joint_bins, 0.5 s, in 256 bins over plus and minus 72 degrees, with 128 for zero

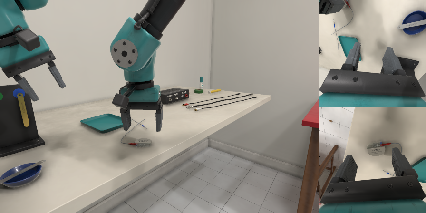R joints -27 53 99 -33 41 92, 629 22 66, 5 -3 -100, 62 79 0, 77. L joints -3 39 84 1 56 7, 683 230 179, 1 -36 -93, -7 93 -36, 50. Camera 190 211 237, 85 -47 -25, -49 -87 -3

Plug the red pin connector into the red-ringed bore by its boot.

125 124 132 129 129 130 218 128 128 128 128 128 128 137
